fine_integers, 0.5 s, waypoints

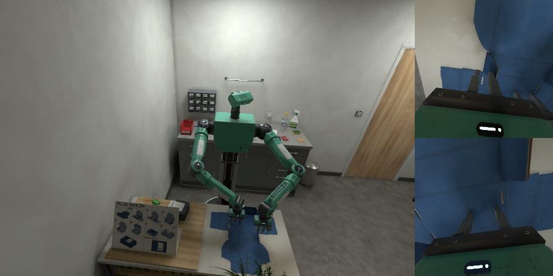R 569 53 895, -1 0 -100, 0 -100 0, 50. L 652 215 949, 0 1 -100, 0 -100 -1, 20. Base. Camera 1514 -87 2122, -87 -8 -49, -10 99 2
56925,5260,89478,-31406,3,135,5029,65229,21480,94870,-31320,-61,-52,1989,0,0,0

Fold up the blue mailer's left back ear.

56862,5104,88399,-31404,-14,156,4996,65253,17393,91388,-31343,-57,-79,2000,4,15,8
